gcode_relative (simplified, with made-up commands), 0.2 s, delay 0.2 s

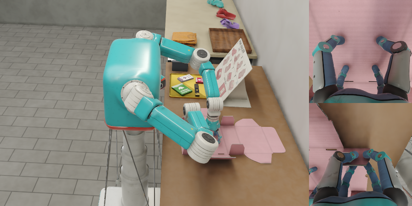R 276 -162 59, 1 0 -100, -73 69 -1, 19, tips 0 -15 123, 16 0 124, 0 18 123, -17 0 123. L 397 -46 15, -1 -1 -100, 68 73 -1, 85, tips 0 49 123, 49 0 124, 0 -49 123, -49 0 124. Base. Camera 91 -1432 1174, 1 83 -56, 100 1 2

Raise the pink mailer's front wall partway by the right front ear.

T1 G91 G1 X-0.2 Y0.7 Z0.3 A0.0 B0.0 C0.0 S6.0
T1 M100 (thumb) 0.0 2.7 0.1
T1 M100 (index) -3.1 0.0 -0.8
T1 M100 (middle) 0.0 -3.1 0.1
T1 M100 (ring) 2.7 0.0 0.1
T2 G91 G1 X0.0 Y0.0 Z0.0 A0.0 B0.0 C0.0 S85.7
